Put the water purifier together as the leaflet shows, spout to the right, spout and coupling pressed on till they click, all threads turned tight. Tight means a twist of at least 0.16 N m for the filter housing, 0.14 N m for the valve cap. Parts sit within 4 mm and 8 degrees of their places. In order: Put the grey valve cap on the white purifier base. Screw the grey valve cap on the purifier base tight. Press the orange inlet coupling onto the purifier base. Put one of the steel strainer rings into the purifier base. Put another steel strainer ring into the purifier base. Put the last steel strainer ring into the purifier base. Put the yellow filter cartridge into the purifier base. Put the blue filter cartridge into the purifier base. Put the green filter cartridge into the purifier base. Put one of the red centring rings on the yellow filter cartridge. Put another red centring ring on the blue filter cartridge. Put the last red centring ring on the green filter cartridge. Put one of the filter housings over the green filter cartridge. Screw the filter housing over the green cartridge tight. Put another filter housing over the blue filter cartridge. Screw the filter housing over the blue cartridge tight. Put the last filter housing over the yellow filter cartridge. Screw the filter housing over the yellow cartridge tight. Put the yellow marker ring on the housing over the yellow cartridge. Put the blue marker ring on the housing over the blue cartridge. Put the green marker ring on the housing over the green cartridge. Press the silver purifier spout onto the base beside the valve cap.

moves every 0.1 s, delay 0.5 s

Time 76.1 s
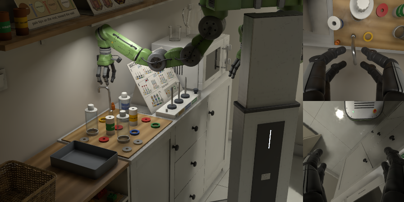C522 R631698820500600500404500472126t518426647i518574647m482574647r482426647e667663757 L444690770500600500460500409032t519524647i518476647m482476647r482524647e512655748

L507499513 B488509500
L507498513 B489509500
L507499513 B489509500
L507499512 B489509500
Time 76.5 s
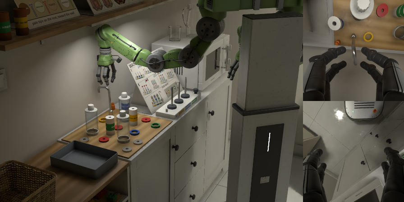C522 R629698814500600500404500472126t518426647i518574647m482574647r482426647e664663751 L444690771500600500460499409032t519524647i518476647m482476647r482524647e511655744

L506498511 B489508500
L505498510 B490507500
L506498509 B491507500
L506498509 B492506500
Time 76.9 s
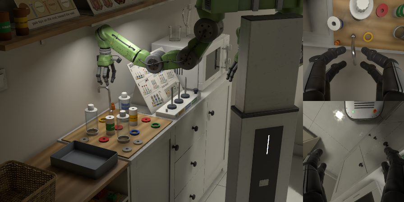C522 R626698808500600500404500472126t518426647i518574647m482574647r482426647e662663745 L444690770500600500460500409032t519524647i518476647m482476647r482524647e510655741

L506499509 B492506500
L505499508 B493505500
L504499506 B494505500
L504499505 B494505500
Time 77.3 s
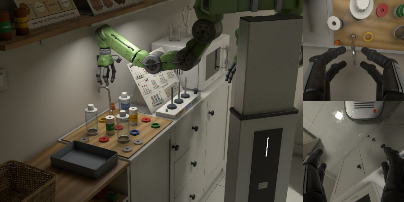C522 R624698802500600500404500472126t518426647i518574647m482574647r482426647e660663740 L444690770500600500460500409032t519524647i518476647m482476647r482524647e508655739

L504499505 B495504500
L503499504 B496503500
L503498503 B497502500
L503498503 B497502500
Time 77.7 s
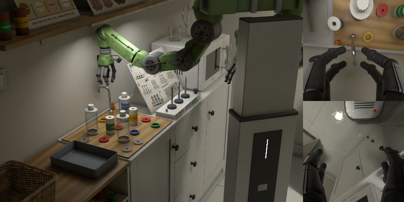C522 R623698798500600500404500472126t518426647i518574647m482574647r482426647e658663736 L444690770500600500460500408032t519524647i518476647m482476647r482524647e508655737

hold
L502499500
hold
hold
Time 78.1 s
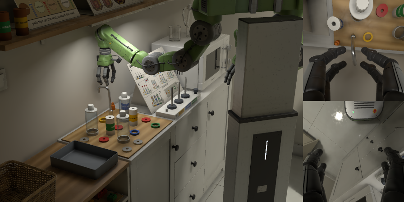C522 R622698796500600500404500472126t518426647i518574647m482574647r482426647e657663734 L444690770500600500460500409032t519524647i518476647m482476647r482524647e507655736

hold
hold
L509495505
L516494514
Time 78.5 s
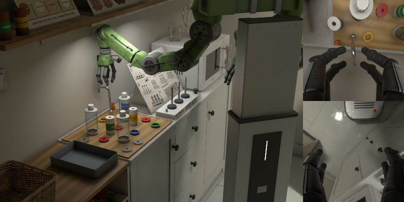C522 R621698796500600500404500472126t518426647i518574647m482574647r482426647e657663733 L444690770500600500460500409032t519524647i518476647m482476647r482524647e507655735

L518501525500499500500e509497511
L516512532500498500500e508500515
Re500499501 L513527531e507509513
L510540525501501500500
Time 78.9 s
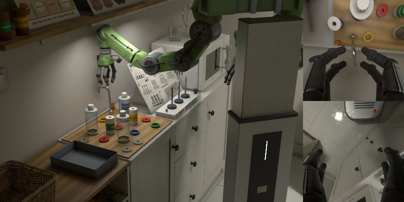C522 R621698796500600500404500472126t518426647i518574647m482574647r482426647e657663733 L445689771500600500460500409032t519524647i518476647m482476647r482524647e508655736

L506547515501502500500
L503547507501502501500
L501538502501502501500
L501525500
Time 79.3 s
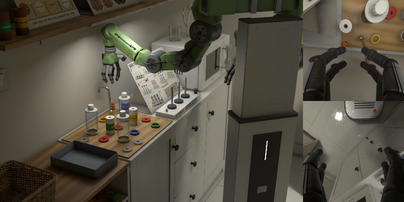C522 R622698796500600500404500472126t518426647i518574647m482574647r482426647e657663733 L451693782500600499461499408032t519524647i518476647m482476647r482524647e511655741

L501512499
hold
hold
L501499499
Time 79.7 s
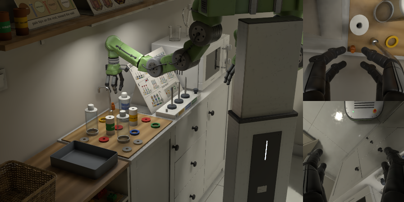C522 R621698796500600500404500472126t518426647i518574647m482574647r482426647e657663733 L452714788501600499458500409032t519524647i518476647m482476647r482524647e513662742

hold
hold
L501509499
L500519499
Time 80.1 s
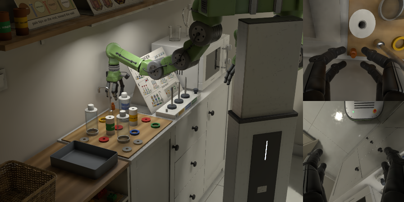C522 R622698796500600500404500472126t518426647i518574647m482574647r482426647e657663733 L452718788500600500458500409032t519524647i518476647m482476647r482524647e514664742

L500524499
L501524500t500497500i500503500m500504500r500497500
L501522500t500495500i500505500m500506500r500495500
L502518499t500495500i500505500m500506500r500495500
L501509499t500495500i500505500m500506500r500495500
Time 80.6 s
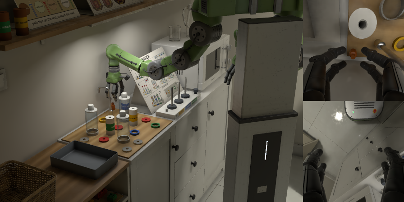C522 R622698796500600500404500472126t518426647i518574647m482574647r482426647e657663733 L452723788500600500458500409032t519524647i518476647m482476647r482524647e514664742

Lt500495500i500505500m500506500r500495500
Lt500495500i500505500m500501499r500499500
Lt500495500i500506500
Lt500495500i500506500r500500499
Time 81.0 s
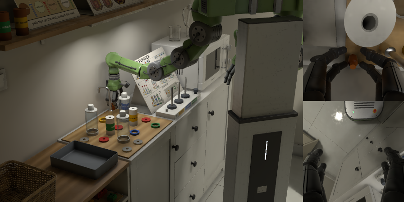C522 R621698796500600500404500472126t518426647i518574647m482574647r482426647e657663733 L452732788500600500458500409023t519519647i518480647m482481647r482520647e514665742

Lt500495500i500506500
Lt500495500i500506500
Lt500495500i500506500
Lt500498499i500504498m500504499r500496499
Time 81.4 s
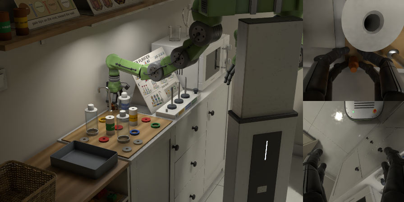C522 R622698796500600500404500472126t518426647i518574647m482574647r482426647e657663733 L452733788500600500458500409010t519512647i518487647m482482647r482520647e514666742

Lt500490495i500515492m500517494r500483494
Lt500481488i500528482m500531485r500469485
Lt500486493i500520489m500523490r500477491
Lt500495497i500509495m500512495r500488496
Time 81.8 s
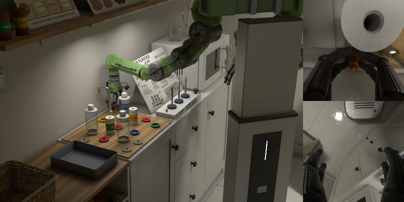C522 R621698796500600500404500472126t518426647i518574647m482574647r482426647e657663733 L452733788500600500458500409000t519507647i518492647m482482647r482520647e514666742

Lt500501500i500500499m500504499r500497499
Lt500501500r500496499
L501498499
L501492499t500500499
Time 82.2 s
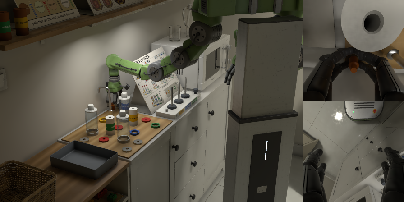C522 R621698796500600500404500472126t518426647i518574647m482574647r482426647e657663733 L452733788500600500458500409000t519505645i518495645m482484646r482518646e514666742

L501485499t500495497i500508497m500511496r500488496
L501482499t500485491i500522487m500526487r500473488
L502484500t500482490i500526484m500530484r500469485
L502491499t500489494i500516491m500521490r500479491
L501496500t500497498i500505497m500511496r500489496
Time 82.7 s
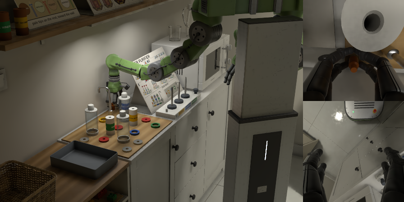C522 R621698796500600500404500472126t518426647i518574647m482574647r482426647e657663733 L452732788500600500458500409000t519507646i518493645m482483647r482519647e514666742

Lt500502501i500498501m500504499r500497499
Lm500504499
hold
Lt500495497i500508496m500513495r500487495
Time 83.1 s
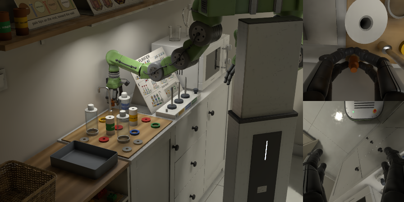C522 R622698796500600500404500472126t518426647i518574647m482574647r482426647e657663733 L452726788500600500458500409000t519506644i518495644m482484646r482517646e514665741

Lt500484491i500522487m500527487r500472487
Lt500476484i500533476m500539476r500460477
Lt500482489i500526483m500533482r500467483
Lt500489493i500517490m500524488r500476489
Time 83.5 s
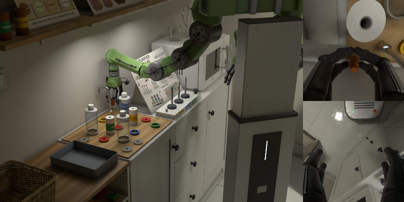C522 R621698796500600500404500472126t518426647i518574647m482574647r482426647e657663733 L452726788500600500458500409000t519508645i518493645m482483646r482519646e514665742

Lt499496497i500507496m500515494r500486494
Lt500503501i500497501m500505499r500496499
Lt500504501i500495502m500504499r500497499
hold
Lt500493497i500509496m500516494r500484495
Lt500481490i500525484m500530484r500470485
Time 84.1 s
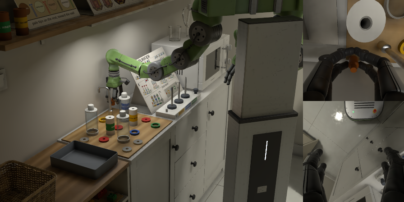C522 R621698796500600500404500472126t518426647i518574647m482574647r482426647e657663733 L452726788500600500458500409000t519507644i518495643m482484646r482518646e514665742

Lt500476485i500533476m500539476r500461477
L501497499t500482490i500525484m500533482r500467483
L502489499t500490494i500516491m500524489r500476489
L502479500500499500500t500497498i500507497m500514494r500485495
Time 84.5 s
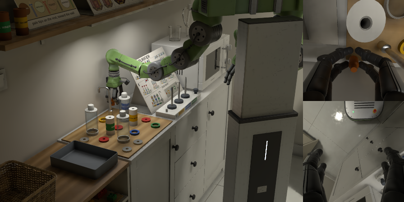C522 R621698796500600500404500472126t518426647i518574647m482574647r482426647e657663733 L452726788500600500458500409000t519508644i518493644m482484646r482518646e514665742

L501467500t500504502i500497502m500504499r500495499
L500457497t500504501i500495502m500503499r500497499
L499452490500502500500t500503501r500496499
L498451484500505500500t500496498i500505498m500511496r500489496
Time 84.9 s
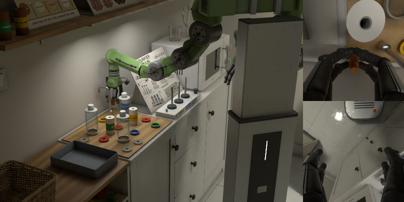C522 R621698796500600500404500472126t518426647i518574647m482574647r482426647e657663733 L452723788500600500458500409000t519506643i518495643m482484646r482517646e514665742

L500456478500509499500t500484493i500522488m500526488r500474488
L505464475499512499500t500475486i500533477m500538477r500462478
L516476475499514499500t500480489i500528481m500535480r500465481
L526485476499515500500t500488493i500519488m500527487r500473487
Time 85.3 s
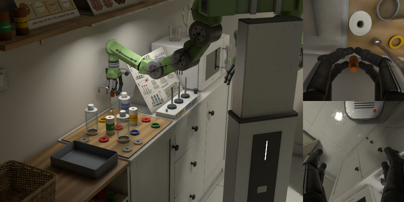C522 R621698796500600500404500472126t518426647i518574647m482574647r482426647e657663733 L452708787499600501458500409002t519510644i518492645m482483646r482519646e513661741

L537497479499516500500t499495497i500510495m500517493r500483493
L545506481499516499500t500502500i500501500m500508498r500492498
L547516484499516499500t500505501i500496502m500503499r500497499
L545525487499515499500t500504501i500496502
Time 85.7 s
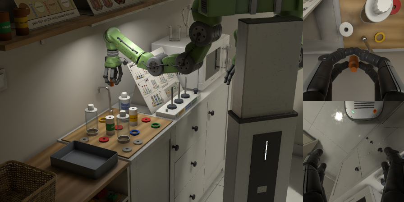C522 R621698796500600500404500472126t518426647i518574647m482574647r482426647e657663733 L456692776499600501441501419000t519505643i518495643m482485646r482517646e515657737

L540533491499515499500
L536537493499514499500t500490496i500513493m500519492r500481493
L530542494499514499500t500479489i500528482m500533483r500467483
L525545494499515499500t500476486i500532477m500539477r500461477
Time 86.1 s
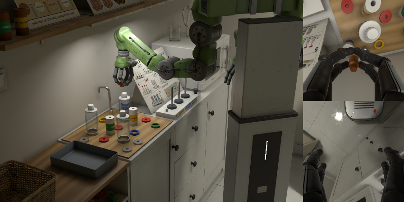C522 R622698796500600500404500472126t518426647i518574647m482574647r482426647e657663733 L472695770499600501426500432000t519508644i518494644m482483646r482518646e530661728

L518545493500515499500t500484491i500523485m500531483r500469484
L511542492500514500500t500492495i500514492m500522490r500478490
L505531494500511500500t500499499i500505498m500512496r500487496
L503520495500508500500t500505501i500495502m500503499r500497499
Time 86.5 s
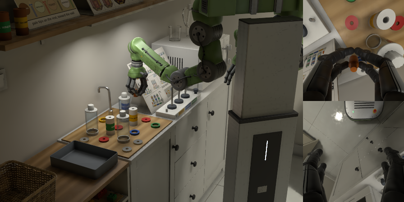C522 R622698796500600500404500472126t518426647i518574647m482574647r482426647e657663733 L487710767499600500414499450000t519506643i518496643m482484646r482517646e543673721

L502514497
L501511498501501500500t500503501
L500505499t500491496i500513493m500519492r500481492
Lt500480490i500528483m500532483r500467483
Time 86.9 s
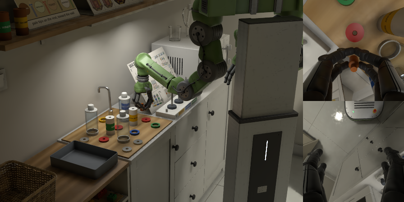C522 R622698796500600500404500472126t518426647i518574647m482574647r482426647e657663733 L492728765500600500405500468000t519507643i518496643m482484646r482517646e549682716

Lt500476486i500532477m500538476r500461477
Lt500484491i500522486m500531483r500469484
Lt500491496i500513493m500522490r500478491
Lt500499499i500504499m500512496r500488496
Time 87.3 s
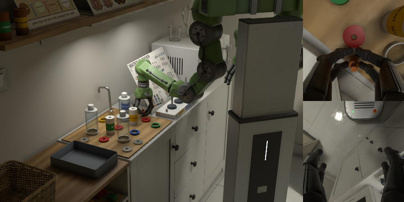C522 R622698796500600500404500472126t518426647i518574647m482574647r482426647e657663733 L492733764500600500404500472000t519509643i518494644m482484646r482518646e550683715

Lt500505502i500494503m500503500r500497500
L500500499m500503499r500497499
hold
Lt500491495i500513493m500519492r500481492
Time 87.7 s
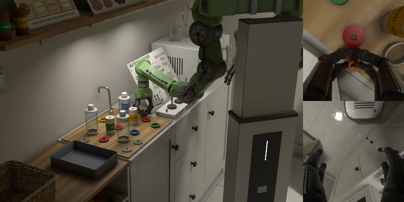C522 R622698796500600500404500472126t518426647i518574647m482574647r482426647e657663733 L492733764500600500404500472000t519506643i518496642m482485646r482517646e550683715

Lt500479489i500528482m500533483r500467483
Lt500476486i500533477m500539476r500461477
Lt500482489i500526483m500534480r500466481
Lt500489494i500517490m500525487r500475488
